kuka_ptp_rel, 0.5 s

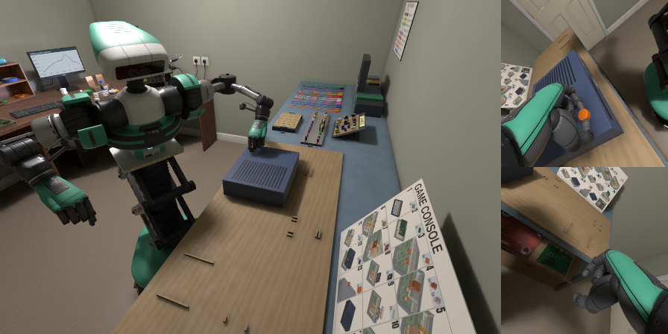R joints 136 104 -112 132 90 -69 6, 406 -318 156, -1 1 -100, 91 42 -1, 21, tips 15 22 124, 15 72 125, 6 43 74, -10 40 66, -21 40 59. L joints 107 117 -99 127 117 -65 -57, 326 364 81, 2 -1 -100, -50 87 -2, 8, tips 18 -30 106, 18 -62 108, 7 -45 65, -10 -42 57, -22 -41 52. Torso joints 204. Base. Camera 1072 -280 644, -64 53 -55, 65 76 -1

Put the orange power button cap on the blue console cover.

R: PTP_REL {A1 0.01, A2 0.06, A3 0.02, A4 0.02, A5 0.02, A6 -0.02, A7 -0.04}
R: GRIP(21.2)
L: PTP_REL {A1 0.05, A2 0.08, A3 0.42, A4 0.12, A5 0.14, A6 -0.32, A7 0.23}
L: GRIP(4.6)
L: SET_index({index_x 0.3, index_y 0.9, index_z -1.2})
